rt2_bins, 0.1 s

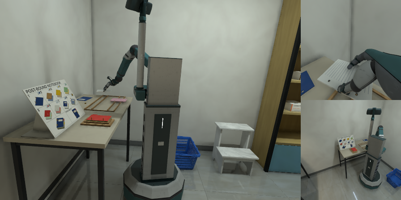R 559 475 84, 3 64 -77, 100 4 7, 66, tips 16 6 125, 21 69 124, 4 104 125. Base. Camera -1395 349 477, 95 -19 -25, -18 -98 6

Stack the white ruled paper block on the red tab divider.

0 128 128 128 128 128 128 121 128 128 128 128 128 128 128 128 128 121 128 128
